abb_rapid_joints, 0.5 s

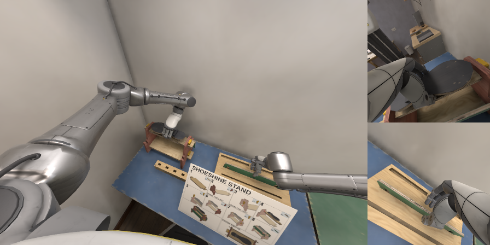R joints 58 68 -109 114 24 -48 107, 516 -323 92, -25 5 -97, 95 -20 -26, 30, tips 15 27 134, 25 74 135, 7 73 136, -11 74 131. L joints 76 35 -88 77 108 -103 -132, 605 211 213, 2 16 -99, 98 -19 -1, 37, tips 14 -24 133, 26 -80 135, 7 -74 134, -11 -75 131. Torso joints 923. Base. Camera 139 16 804, 69 14 -71, 20 -98 0
T_ROB_R: MoveAbsJ [58.2,67.6,-108.6,114.1,24.2,-48.5,107.3], vmax, fine, tool0;
T_ROB_R: g_MoveTo 30.2;
T_ROB_R: Set_thumb [14.7,27.3,134.1];
T_ROB_R: Set_index [24.6,73.9,135.5];
T_ROB_R: Set_middle [7.0,73.5,135.7];
T_ROB_R: Set_ring [-11.0,74.4,131.4];
T_ROB_L: MoveAbsJ [76.4,35.3,-88.2,76.8,107.8,-102.5,-132.2], vmax, fine, tool0;
T_ROB_L: g_MoveTo 37.4;
T_ROB_L: Set_thumb [14.2,-23.7,133.4];
T_ROB_L: Set_index [25.9,-80.2,135.3];
T_ROB_L: Set_middle [6.9,-74.5,133.7];
T_ROB_L: Set_ring [-11.2,-75.2,131.4];
Set_torso [923.0];
Set_base [0.0,0.0,0.0];

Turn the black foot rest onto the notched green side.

T_ROB_R: MoveAbsJ [58.0,67.5,-108.6,113.9,24.1,-48.4,107.4], vmax, fine, tool0;
T_ROB_R: g_MoveTo 30.1;
T_ROB_R: Set_thumb [14.8,26.8,133.9];
T_ROB_R: Set_index [24.6,73.8,135.5];
T_ROB_R: Set_middle [7.0,73.2,135.6];
T_ROB_R: Set_ring [-11.0,73.5,131.3];
T_ROB_L: MoveAbsJ [75.4,34.7,-88.3,76.2,106.5,-101.7,-132.2], vmax, fine, tool0;
T_ROB_L: g_MoveTo 22.3;
T_ROB_L: Set_thumb [9.2,-50.7,125.4];
T_ROB_L: Set_index [24.0,-61.5,131.3];
T_ROB_L: Set_middle [6.6,-69.6,132.0];
T_ROB_L: Set_ring [-11.5,-72.1,131.1];
Set_torso [924.4];
